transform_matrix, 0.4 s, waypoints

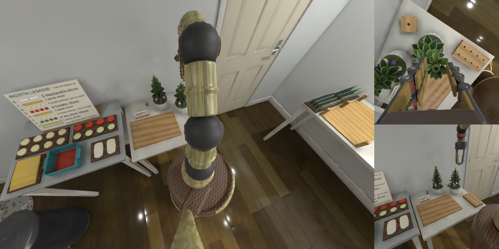R 416 -491 379, 0 0 -100, -100 7 0, 36. Base. Camera 12 128 960, 27 -43 -86, -84 -54 0
matrix: -0.065 -0.998 0.003 0.416 -0.998 0.065 0.002 -0.491 -0.002 -0.003 -1.000 0.379; gripper: 0.036
base: 0.000 0.000 0.000

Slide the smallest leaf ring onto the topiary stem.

matrix: -0.061 -0.998 0.004 0.417 -0.998 0.061 -0.003 -0.494 0.002 -0.004 -1.000 0.368; gripper: 0.035
